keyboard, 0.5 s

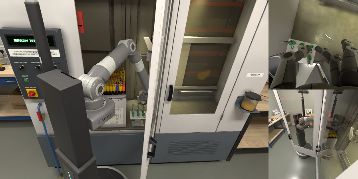R 120 894 1256, -5 90 43, 97 -6 24, 12, tips 0 -19 175, 30 100 175, 0 16 178, -30 94 176. Base. Camera 1717, 2 51 86, 100 -3 0

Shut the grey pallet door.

> a4 r67 s2 k1 z33 thumb 0 -14 1 index 0 24 -17 middle 0 15 0 ring 0 25 -15
